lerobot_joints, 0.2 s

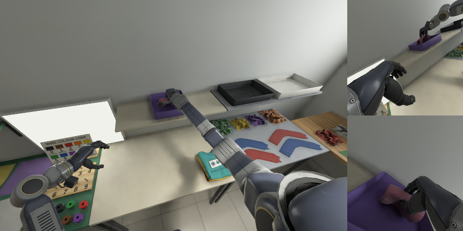R joints 16 56 -44 51 8 -32 30, 797 -169 1214, 53 2 -85, 85 3 53, 7, tips 15 35 124, 20 57 126, 4 58 124, -12 52 122, -28 53 109. L joints 36 9 -9 107 55 -77 -35, 490 210 1177, 29 -42 -86, -86 28 -42, 67, tips 15 -6 125, 21 -88 126, 4 -88 125, -13 -88 122, -27 -89 109. Torso joints 836. Base. Head -15 42. Camera 116 -21 1704, 71 -19 -67, -26 -97 0
{"right_j1.pos": 15.8, "right_j2.pos": 56.4, "right_j3.pos": -43.8, "right_j4.pos": 51.2, "right_j5.pos": 7.6, "right_j6.pos": -31.7, "right_j7.pos": 29.8, "right_grip.pos": 8, "right_thumb_x.pos": 15.4, "right_thumb_y.pos": 35.1, "right_thumb_z.pos": 124.0, "right_index_x.pos": 20.5, "right_index_y.pos": 57.2, "right_index_z.pos": 125.6, "right_middle_x.pos": 4.0, "right_middle_y.pos": 57.6, "right_middle_z.pos": 124.5, "right_ring_x.pos": -12.1, "right_ring_y.pos": 51.8, "right_ring_z.pos": 121.6, "right_little_x.pos": -27.8, "right_little_y.pos": 52.9, "right_little_z.pos": 109.2, "left_j1.pos": 35.5, "left_j2.pos": 8.7, "left_j3.pos": -9.2, "left_j4.pos": 106.9, "left_j5.pos": 54.7, "left_j6.pos": -77.0, "left_j7.pos": -35.3, "left_grip.pos": 70, "left_thumb_x.pos": 15.3, "left_thumb_y.pos": -5.5, "left_thumb_z.pos": 124.6, "left_index_x.pos": 21.2, "left_index_y.pos": -88.2, "left_index_z.pos": 125.9, "left_middle_x.pos": 3.7, "left_middle_y.pos": -87.6, "left_middle_z.pos": 125.4, "left_ring_x.pos": -12.7, "left_ring_y.pos": -88.2, "left_ring_z.pos": 121.6, "left_little_x.pos": -27.1, "left_little_y.pos": -88.9, "left_little_z.pos": 109.3, "t1.pos": 836.4, "forward.pos": 0.0, "left.pos": 0.0, "turn_left.pos": 0.0, "pan.pos": -15.0, "tilt.pos": 42.1}

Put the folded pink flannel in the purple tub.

{"right_j1.pos": 16.0, "right_j2.pos": 57.0, "right_j3.pos": -44.2, "right_j4.pos": 51.3, "right_j5.pos": 10.1, "right_j6.pos": -33.6, "right_j7.pos": 28.5, "right_grip.pos": 0, "right_thumb_x.pos": 17.8, "right_thumb_y.pos": 56.2, "right_thumb_z.pos": 116.0, "right_index_x.pos": 19.9, "right_index_y.pos": 44.2, "right_index_z.pos": 120.7, "right_middle_x.pos": 4.6, "right_middle_y.pos": 53.4, "right_middle_z.pos": 122.5, "right_ring_x.pos": -12.0, "right_ring_y.pos": 51.2, "right_ring_z.pos": 121.3, "right_little_x.pos": -27.7, "right_little_y.pos": 52.9, "right_little_z.pos": 109.2, "left_j1.pos": 35.5, "left_j2.pos": 8.7, "left_j3.pos": -9.2, "left_j4.pos": 106.9, "left_j5.pos": 54.7, "left_j6.pos": -77.0, "left_j7.pos": -35.3, "left_grip.pos": 70, "left_thumb_x.pos": 15.5, "left_thumb_y.pos": -6.0, "left_thumb_z.pos": 124.2, "left_index_x.pos": 21.2, "left_index_y.pos": -88.2, "left_index_z.pos": 125.9, "left_middle_x.pos": 4.0, "left_middle_y.pos": -87.9, "left_middle_z.pos": 124.7, "left_ring_x.pos": -12.6, "left_ring_y.pos": -87.9, "left_ring_z.pos": 121.6, "left_little_x.pos": -27.4, "left_little_y.pos": -89.5, "left_little_z.pos": 109.4, "t1.pos": 836.4, "forward.pos": 0.1, "left.pos": 0.0, "turn_left.pos": 0.0, "pan.pos": -14.9, "tilt.pos": 42.1}
